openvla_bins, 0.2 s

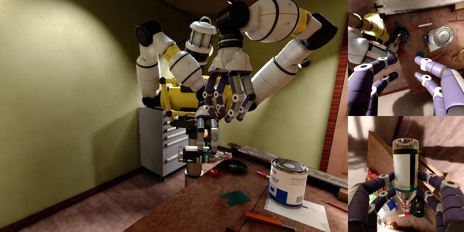R 150 168 797, -9 87 -48, 8 49 87, 64, tips 30 -44 234, 29 46 234, -29 46 234, -29 -45 234. L 200 -9 658, -1 98 19, 47 17 -86, 53, tips 29 40 235, 29 -39 235, -29 -39 234, -29 40 235. Camera 396, 0 -98 -19

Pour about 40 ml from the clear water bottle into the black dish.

128 128 128 128 128 128 63 128 128 128 128 128 128 128 128 128 128 128 128 128 128 128 128 128 128 67 128 128 128 128 128 128 128 128 128 128 128 128
